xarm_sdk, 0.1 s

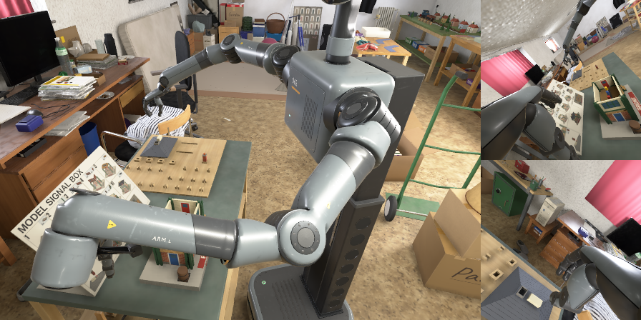R 581 -686 207, 1 0 -100, 95 -31 1, 31, tips 16 23 123, 26 71 124, 6 71 125, -13 40 67. L 656 224 324, 3 -27 -96, -13 95 -27, 96, tips 17 13 122, 29 -106 123, 6 -107 125, -18 -107 121. Base. Camera 475 682 829, -20 -80 -57, -97 23 1
right.set_servo_cartesian([581.5, -686.1, 207.4, 179.4, 0.0, 71.7])
right.set_gripper_position(278)
right.move_thumb(16.5, 23.1, 123.5)
right.move_index(25.7, 71.0, 124.3)
right.move_middle(5.6, 71.0, 124.6)
right.move_ring(-13.1, 40.1, 66.6)
left.set_servo_cartesian([655.8, 223.8, 324.2, -164.3, 0.0, -172.5])
left.set_gripper_position(850)
left.move_thumb(16.9, 12.7, 121.9)
left.move_index(29.1, -106.0, 123.5)
left.move_middle(5.6, -106.9, 124.6)
left.move_ring(-18.0, -107.0, 121.0)
base.move(0.0, 0.0, 0.0)

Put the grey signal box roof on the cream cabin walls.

right.set_servo_cartesian([581.1, -687.0, 202.6, 179.4, 0.0, 71.7])
right.set_gripper_position(281)
right.move_thumb(16.5, 22.8, 123.5)
right.move_index(25.6, 71.1, 124.3)
right.move_middle(5.6, 70.3, 123.9)
right.move_ring(-13.1, 40.0, 66.7)
left.set_servo_cartesian([656.2, 223.5, 324.5, -164.4, 0.0, -172.5])
